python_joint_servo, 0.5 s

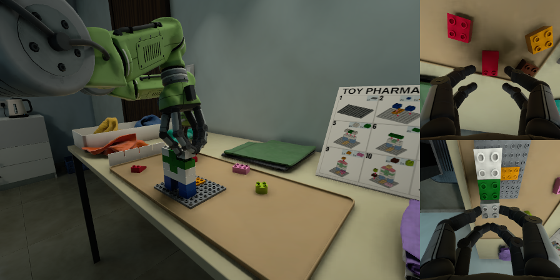R joints -32 -31 69 70 101 154 137, 382 -76 899, 2 -25 -97, 100 7 0, 24, tips 18 -20 145, 18 21 145, -18 4 146, -18 -4 146. L joints 2 15 29 49 31 -104 -42, 608 222 804, 13 4 -99, -29 96 0, 50, tips 18 33 146, 18 -33 146, -18 -33 147, -18 33 147. Torso joints 744. Base. Camera 118 -455 1031, 63 74 -24, 75 -66 -3
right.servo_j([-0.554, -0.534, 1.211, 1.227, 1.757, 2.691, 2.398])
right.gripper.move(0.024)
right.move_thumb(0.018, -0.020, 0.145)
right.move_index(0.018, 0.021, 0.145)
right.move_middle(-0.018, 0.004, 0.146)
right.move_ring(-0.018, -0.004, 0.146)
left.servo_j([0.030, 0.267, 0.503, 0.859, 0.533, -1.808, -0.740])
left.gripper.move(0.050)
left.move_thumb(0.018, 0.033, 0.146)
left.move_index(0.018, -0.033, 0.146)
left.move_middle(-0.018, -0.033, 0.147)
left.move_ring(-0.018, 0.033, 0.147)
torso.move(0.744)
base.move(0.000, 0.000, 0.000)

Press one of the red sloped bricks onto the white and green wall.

right.servo_j([-0.561, -0.523, 1.179, 1.242, 1.769, 2.680, 2.420])
right.gripper.move(0.010)
right.move_thumb(0.018, 0.012, 0.129)
right.move_index(0.019, -0.024, 0.117)
right.move_middle(-0.018, -0.039, 0.109)
right.move_ring(-0.018, 0.040, 0.109)
left.servo_j([0.030, 0.289, 0.456, 0.833, 0.500, -1.736, -0.772])
left.gripper.move(0.032)
left.move_thumb(0.018, 0.023, 0.146)
left.move_index(0.018, -0.024, 0.147)
left.move_middle(-0.018, -0.023, 0.147)
left.move_ring(-0.018, 0.022, 0.147)
